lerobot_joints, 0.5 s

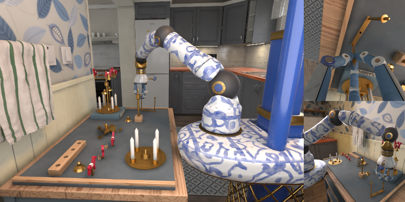R joints 39 50 -30 68 24 68 -145, 397 -474 929, 0 0 -100, 24 97 0, 1, tips 0 -9 145, 7 3 146, -9 4 145. Torso joints 517. Camera 321 668 1191, 1 -97 -25, -100 -1 -1
{"j1.pos": 38.7, "j2.pos": 50.1, "j3.pos": -29.8, "j4.pos": 67.6, "j5.pos": 24.4, "j6.pos": 68.0, "j7.pos": -144.6, "grip.pos": 1, "thumb_x.pos": 0.0, "thumb_y.pos": -8.8, "thumb_z.pos": 145.5, "index_x.pos": 6.6, "index_y.pos": 3.3, "index_z.pos": 145.8, "middle_x.pos": -8.5, "middle_y.pos": 4.5, "middle_z.pos": 145.5, "t1.pos": 517.0}

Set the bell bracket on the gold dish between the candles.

{"j1.pos": 33.6, "j2.pos": 38.1, "j3.pos": -31.5, "j4.pos": 74.9, "j5.pos": 19.3, "j6.pos": 72.0, "j7.pos": -142.4, "grip.pos": 0, "thumb_x.pos": 0.0, "thumb_y.pos": 1.3, "thumb_z.pos": 139.4, "index_x.pos": -6.4, "index_y.pos": -3.7, "index_z.pos": 137.7, "middle_x.pos": 4.5, "middle_y.pos": -1.6, "middle_z.pos": 137.5, "t1.pos": 517.1}
